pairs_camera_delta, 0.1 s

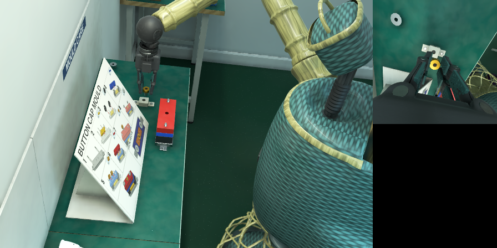R -141 -135 1622, -10 73 67, 99 10 4, 23. Camera 1099, 10 -73 -67

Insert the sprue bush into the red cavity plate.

position x=+26 y=-2 z=-48 rotation rx=+0.0 ry=+0.1 rz=-0.1 grip=-10
